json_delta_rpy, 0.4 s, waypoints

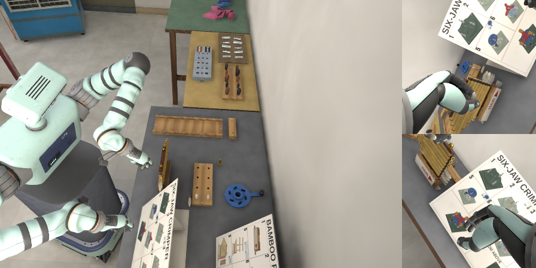R 502 -163 123, 0 0 -100, 85 53 0, 21, tips 12 22 104, 17 56 105, 4 56 105. L 467 67 169, -3 21 -98, -99 -11 1, 6, tips 14 -28 104, 18 -47 105, 4 -47 106. Base. Camera 837 -374 1063, -20 59 -78, 93 37 5

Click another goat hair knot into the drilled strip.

{"right": {"position": {"x": 0.7, "y": 0.5, "z": -0.2}, "rotation": {"roll": -0.1, "pitch": 0.0, "yaw": 0.0}, "thumb": {"thumb_x": 0.1, "thumb_y": -0.4, "thumb_z": 0.4}}, "left": {"position": {"x": -7.9, "y": -0.1, "z": -98.8}, "rotation": {"roll": 4.3, "pitch": 0.2, "yaw": 1.0}, "grip": 0.00, "thumb": {"thumb_x": 0.2, "thumb_y": -11.4, "thumb_z": -3.8}, "index": {"index_x": 0.0, "index_y": 7.0, "index_z": -2.0}, "middle": {"middle_x": 0.2, "middle_y": 4.2, "middle_z": -2.0}}, "base": {"forward": -0.1, "left": 0.1, "turn_left": 0.0}}
